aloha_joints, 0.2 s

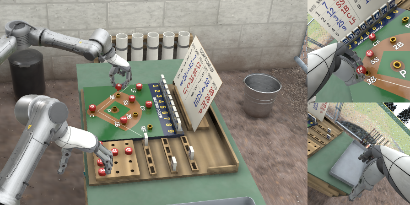R joints 82 88 -35 111 -88 97 -135, 493 -301 1190, 0 0 -100, 100 0 0, 104, tips 9 -10 133, 25 112 135, 7 113 135, -11 113 131. L joints 65 82 -62 98 79 -63 35, 682 474 943, -14 0 -99, -99 0 14, 22, tips 15 -31 134, 26 -69 135, 7 -69 135, -11 -46 60. Torso joints 620. Base. Camera 474 -1216 2039, 18 80 -57, 98 -18 5
[1.126, 1.433, -1.076, 1.708, 1.377, -1.094, 0.603, 0.21, 0.015, -0.031, 0.134, 0.026, -0.069, 0.135, 0.007, -0.069, 0.135, -0.011, -0.046, 0.060, 1.439, 1.534, -0.619, 1.930, -1.535, 1.690, -2.364, 1.00, 0.009, -0.010, 0.133, 0.025, 0.112, 0.135, 0.007, 0.113, 0.135, -0.011, 0.113, 0.131, 0.620, 0.000, 0.000, 0.000]

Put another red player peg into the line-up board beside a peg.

[1.127, 1.433, -1.076, 1.709, 1.375, -1.095, 0.604, 0.06, 0.016, -0.051, 0.128, 0.024, -0.058, 0.132, 0.006, -0.061, 0.132, -0.011, -0.046, 0.060, 1.439, 1.534, -0.619, 1.930, -1.534, 1.690, -2.364, 1.00, 0.009, -0.010, 0.133, 0.025, 0.112, 0.135, 0.007, 0.113, 0.135, -0.011, 0.113, 0.131, 0.620, 0.000, 0.000, 0.000]
